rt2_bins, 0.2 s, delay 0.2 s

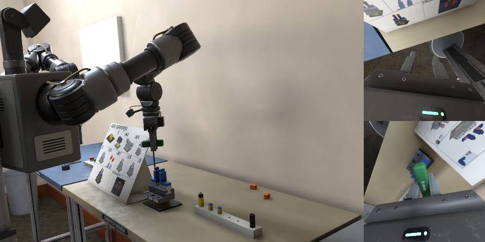R 465 -156 216, 0 0 -100, 80 59 0, 21. L 370 183 227, 0 0 -100, -71 -70 0, 44. Base. Camera -523 -1140 500, 76 64 -14, 64 -77 -7

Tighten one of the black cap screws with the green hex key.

0 128 130 128 128 128 217 255 128 128 128 128 128 128 154 128 128 128
